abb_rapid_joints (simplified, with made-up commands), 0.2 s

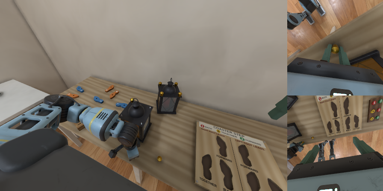R joints -3 141 39 105 134 -81 40, 438 -268 405, 0 0 -100, 0 -100 0, 110. L joints 87 44 -101 126 59 -79 41, 329 169 9, 0 1 -100, 70 71 0, 24. Torso joints 443. Base. Head 23 40. Camera 171 33 593, 70 30 -65, 39 -92 0
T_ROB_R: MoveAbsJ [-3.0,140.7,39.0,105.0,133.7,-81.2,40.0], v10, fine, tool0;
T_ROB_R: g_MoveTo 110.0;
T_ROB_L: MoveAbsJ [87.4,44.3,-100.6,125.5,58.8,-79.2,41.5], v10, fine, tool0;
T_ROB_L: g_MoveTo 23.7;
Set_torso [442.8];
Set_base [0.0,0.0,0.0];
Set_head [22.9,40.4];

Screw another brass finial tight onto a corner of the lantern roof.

T_ROB_L: MoveAbsJ [89.3,44.9,-99.0,127.7,61.3,-81.2,41.9], v50, fine, tool0;
T_ROB_L: g_MoveTo 0.0;
